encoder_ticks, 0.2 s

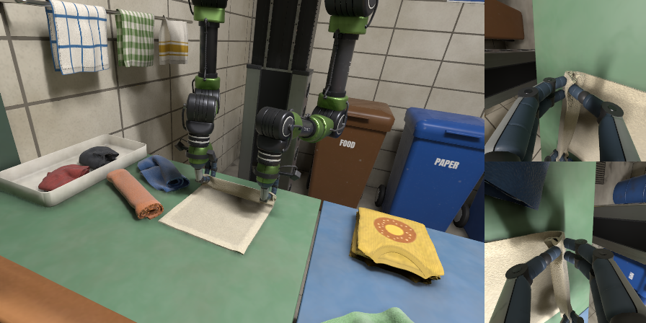R joints -25 -9 115 -4 -98 -155, 314 -85 852, -52 0 -85, -85 0 52, 3, tips 0 -16 145, 12 5 147, -12 4 148. L joints -19 -11 116 -3 -97 -161, 317 120 850, -52 0 -86, 86 0 -52, 3, tips 0 14 145, 12 -6 148, -12 -6 147. Torso joints 656. Base. Camera 1011 264 1273, -86 -29 -43, -36 93 8
1763,1946,3357,2007,932,279,3,0,-16,145,12,5,147,-12,4,148,1831,1927,3370,2017,943,211,3,0,14,145,12,-6,148,-12,-6,147,656,0,0,2048

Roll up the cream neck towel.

1801,2017,3255,2063,843,254,0,0,-4,141,12,-3,143,-12,-6,143,1860,2001,3268,2058,846,191,0,0,3,141,12,6,142,-12,4,143,656,0,0,2048
